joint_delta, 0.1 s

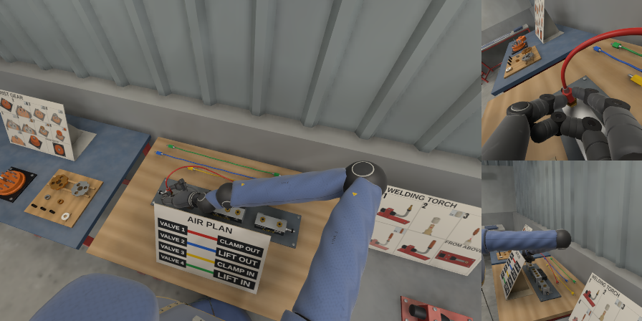R joints 90 15 -114 123 -10 -27 -152, 527 327 93, 13 83 -54, 85 -37 -36, 0, tips 0 -2 169, 15 26 178, -15 -25 119. Torso joints 709. Base. Camera 195 -134 1063, 52 19 -84, 33 -94 -1

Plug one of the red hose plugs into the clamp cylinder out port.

R494497497494500502498500t500518487i500476491m500499499
